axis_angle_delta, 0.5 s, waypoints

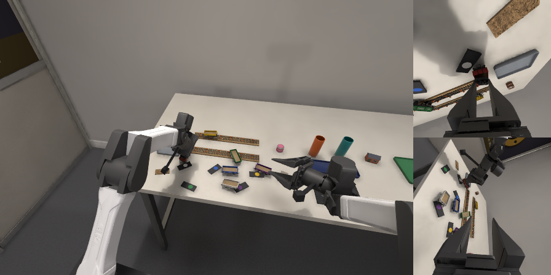R 526 -67 192, 50 84 -19, 42 -4 91, 44. L 626 297 45, 61 8 -79, 15 97 21, 26. Camera 35 23 714, 72 20 -66, 27 -96 0

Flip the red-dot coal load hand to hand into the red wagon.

right position: 0.0 0.0 0.0; rotation: -0.21 0.78 -0.59 0.1
left position: 0.3 -0.1 0.0; rotation: 0.30 -0.13 0.95 0.3; gripper: 2.2
